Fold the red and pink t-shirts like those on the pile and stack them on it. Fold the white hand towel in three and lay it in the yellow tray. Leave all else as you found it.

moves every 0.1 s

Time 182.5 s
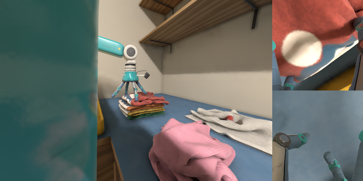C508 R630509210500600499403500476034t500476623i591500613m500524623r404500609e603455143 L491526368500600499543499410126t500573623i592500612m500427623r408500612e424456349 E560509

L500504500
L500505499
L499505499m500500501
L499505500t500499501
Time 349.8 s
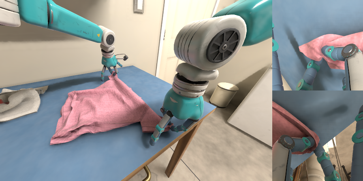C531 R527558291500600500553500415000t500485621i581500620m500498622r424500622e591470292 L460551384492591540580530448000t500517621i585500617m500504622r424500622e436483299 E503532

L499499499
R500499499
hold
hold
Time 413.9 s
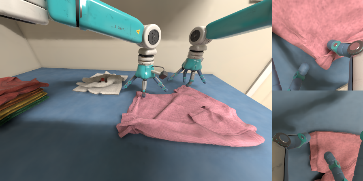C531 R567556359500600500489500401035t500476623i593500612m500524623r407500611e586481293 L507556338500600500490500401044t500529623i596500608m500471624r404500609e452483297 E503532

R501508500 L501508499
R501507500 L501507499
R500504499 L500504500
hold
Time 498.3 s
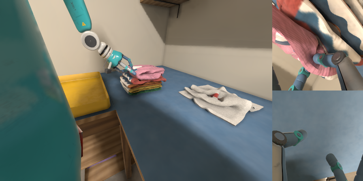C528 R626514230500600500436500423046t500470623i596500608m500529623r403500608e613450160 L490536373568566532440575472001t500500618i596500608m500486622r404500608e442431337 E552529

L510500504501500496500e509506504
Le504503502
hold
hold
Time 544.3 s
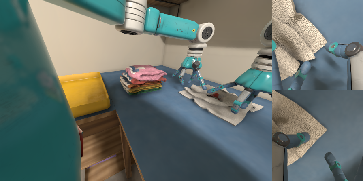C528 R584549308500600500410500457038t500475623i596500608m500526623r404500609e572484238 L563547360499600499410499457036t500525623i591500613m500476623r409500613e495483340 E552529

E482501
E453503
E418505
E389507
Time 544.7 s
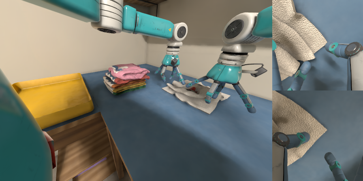C529 R565549324500600500421500438038t500475623i596500608m500526623r404500609e568483253 L533547370499600499421499438036t500525623i591500613m500476623r409500613e471482336 E539529

E374508
E377508
E397506
E431504
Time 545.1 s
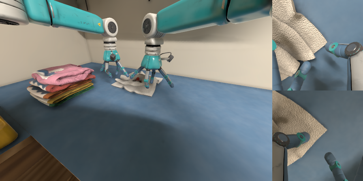C531 R510548344500600500460500408038t500475623i596500608m500526623r404500609e547483282 L460546368500600499460499408036t500525623i591500613m500476623r409500613e422482309 E511531

hold
hold
hold
hold
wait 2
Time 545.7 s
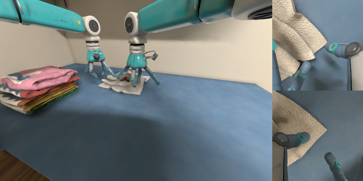C531 R500548344500600500468500405038t500475623i596500608m500526623r404500609e543483286 L449546364500600499468499405036t500525623i591500613m500476623r409500613e416482302 E506531

R500505498501500501500 L499507494502500500500
R499511497503500501500 L497515490503500499500
R499514497503500502500 L496517490503500499500
R500512497503501502500 L497515493503500499500
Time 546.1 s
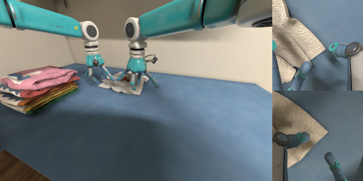C531 R500551343499600502468502405038t500475623i596500608m500526623r404500609e546485287 L448551362501600502468502405036t500525623i591500613m500476623r409500613e411484300 E506531

R500510498504501502500e512504503 L498513495
R500509499 L498510496502500499500
R500507499502500501500 L500507498
R500507498 L500506500
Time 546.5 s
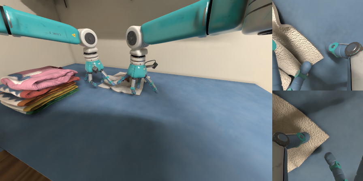C531 R500556343496600506467505406038t500475623i596500608m500526623r404500609e550487287 L447556360502600505468505405036t500525623i591500613m500476623r409500613e408487299 E506531

R500505499 L502504504
R500504499 L502502505
L501500503
R500500499
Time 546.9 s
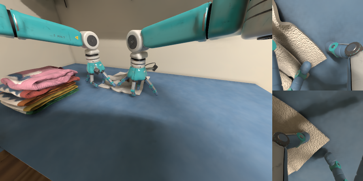C531 R500559343496600507467505406038t500475623i596500608m500526623r404500609e550489287 L448559362502600505468505405036t500525623i591500613m500476623r409500613e411488300 E506531

hold
hold
hold
R500499499 L500500499m500499501
R500500499 L500501499
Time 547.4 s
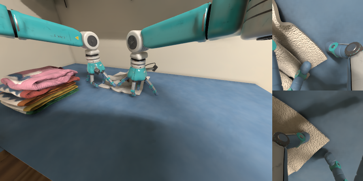C531 R500559343496600507467505406038t500475623i596500608m500526623r404500609e549489287 L448559362502600505468506405036t500525623i591500613m500476623r409500613e411488300 E506531

R500502499 L500501499
R500502500 L500501499m500499500
R500502500 L500501499
R499501500 L499501499
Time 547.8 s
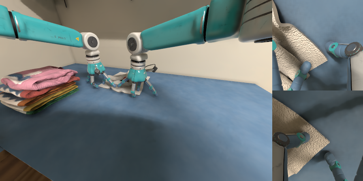C531 R500561343496600507467505406037t500475623i596500608m500526623r404500609e549489286 L448560362502600505468506405036t500525623i591500613m500476623r409500613e411488300 E506531

R500502499 L499501500
L500501500
Rt500499501
R500501500m500501501 L499501499
L499501499m500498501
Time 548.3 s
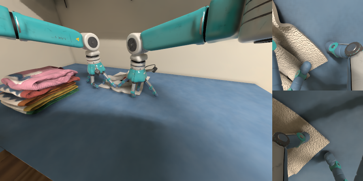C531 R500561343496600507467505406037t500475623i596500608m500525622r404500609e548490286 L448560362502600506468506405035t500525623i591500613m500476623r409500613e411489300 E506531

hold
Rm500501501
Lm500498501
Rt500504500m500497501 Lt500496500i505500496m500503501r495500496
Rt500505500m500496501 Lt500495500m500504500
Rt500506500 Lt500495500m500505500
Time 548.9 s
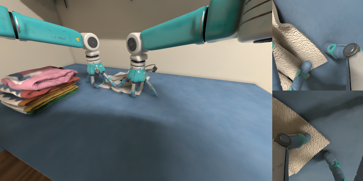C531 R500561343496600507467505406034t500477624i596500608m500524623r404500609e548490287 L448560362502600506468506405030t500521623i595500610m500477623r405500610e411489300 E506531

Rt500506500m500495500 Lt500495500m500506500
Rt500506500m500494500 Lt500495500m500505500
Rt500506499m500494499 Lt500495500m500506500
Rt500507499m500494499 Lt500495500m500506499
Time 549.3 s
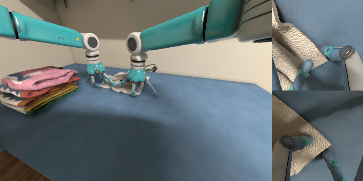C531 R500561343496600507467505406026t500481624i596500608m500521624r404500609e548490286 L448560363502600506468506405023t500516623i596500609m500480624r404500609e411489300 E506531

Rt500501499m500494499 L499502499t500495500m500502499
Rm500495500 Lt500495500
Rm500496500 L499502498t500495500
Rm500496500 L499502498t500495500
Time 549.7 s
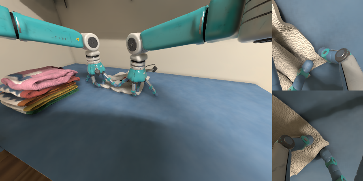C531 R500561344496600508467506406020t500482623i596500608m500515623r404500609e548490286 L448560363502600506468506405016t500510624i596500609m500481623r404500609e411489300 E506531

R500502498m500495500 Lt500494500m500501500
Rm500495500 Lt500494499
Rm500495500 L499503499t500493499m500501500
R500503499t500501500m500495500 Lt500494499
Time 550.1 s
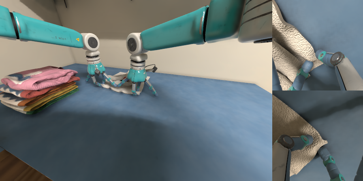C531 R500561343496600508467506406016t500481623i596500608m500510623r404500609e548490287 L448560363502600506468506405010t500504624i596500609m500481623r404500609e411489300 E506531

Rm500494500 Lt500494499
R500502499m500494500 Lt500494496m500509497
Rm500494500 L500503499t500484489i498500502m500524488r502500502
Rm500492501 Lt500477481i495500504m500535476r505500504
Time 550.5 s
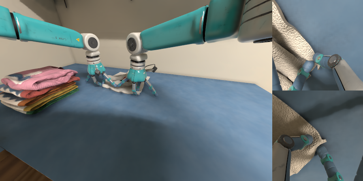C531 R500561343496600507467506406012t500481624i596500608m500506624r404500609e548490286 L448560363502600506468506405002t500499621i596500609m500483622r404500609e412489300 E506531

Rm500492501 Lt500478481i493500506m500535474r507500506
R501502500t500507497m500488495 L499503499
Rt500518491i496500503m500477480r503500503 Li495500504r505500504
R501502501t500526484i495500504m500467466r505500504 Li495500504r505500504
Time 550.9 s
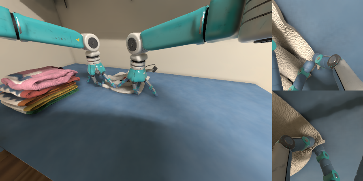C531 R500561343496600507467505406001t500485622i594500610m500500624r405500609e548490286 L448560362502600506468506405000t500498621i589500615m500484622r411500615e412489300 E506531

Rt500526483i495500504m500466463r505500504 L499503499
Rt500523484i495500504m500465465r505500504 Li497500502r503500502
R500501499i495500504r505500504
R500502499i494500504r506500504
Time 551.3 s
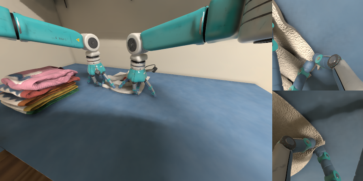C531 R500561343496600507467506406000t500487621i589500614m500500623r411500614e548490286 L448560363502600506468506405000t500498621i585500618m500484622r415500618e412489300 E506531

Ri494500504r506500504 Li499500501r501500501
Ri494500504r506500504 Li498500501r502500501
R500502500i494500503r506500503 Li499500501r501500501
Ri494500503r506500503
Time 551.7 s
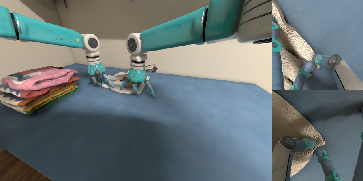C531 R500561343496600507467506406000t500487621i582500619m500500623r419500619e548490287 L448560363502600506468506405000t500498621i582500619m500484622r418500619e412489300 E506531

Ri494500503 Li502500499r498500499
Ri495500502r505500502
Ri496500502r504500502
hold
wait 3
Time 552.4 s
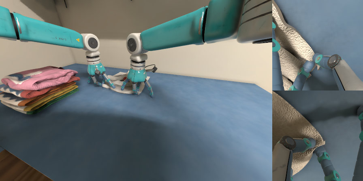C531 R500561343496600507467506406000t500487621i578500621m500500623r424500622e548490286 L448560363502600506468506405000t500498621i584500618m500484622r416500618e412489300 E506531

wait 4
R500498499 L499499499
R501494498 L500495499
R502490498500499500500 L500491498
R503487497 L501487497499500501500
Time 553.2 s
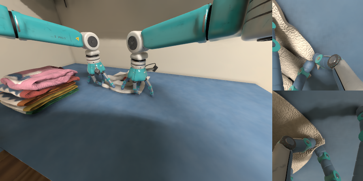C531 R500560343496600507468505406000t500487621i576500621m500500623r425500622e550489287 L448559362502600505468505405000t500498621i584500618m500484622r416500618e411488299 E506531

R504485496499499500500 L502485496
R506485497498499499500 L503485496499499500500
R507485496497498499500 L503485495498498500500
R508484494497498499500 L503484493498498501500
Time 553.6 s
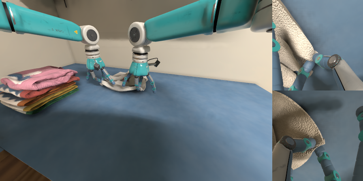C531 R502554342497600505469504405000t500487621i576500621m500500623r425500622e554486289 L449554361501600504469504405000t500498621i584500618m500484622r416500618e410485300 E506531

R511483493498498498500 L505482491498498501500
R512482493498498498500 L506481490
R513481492498498499500 L506481489499499500500
R513481492498499499500 L506482489498498501500
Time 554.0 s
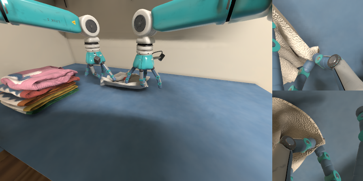C531 R508546339499600501473501404000t500487621i576500621m500500623r424500622e562482290 L451546357500600501472501404000t500498621i584500618m500485622r416500618e408481300 E506531

R509488494 L504488493
R504495497 L502495497
hold
hold
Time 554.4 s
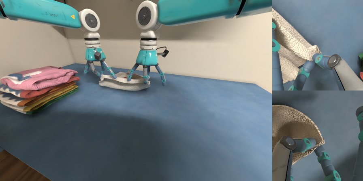C531 R510544337500600500473500404000t500487621i576500621m500500623r424500622e565481291 L453543355499600499473499404000t500498621i584500618m500485622r416500618e408479300 E506531

hold
hold
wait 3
R503490495500499500500 L502490493
R506481491 L504481487501499500500
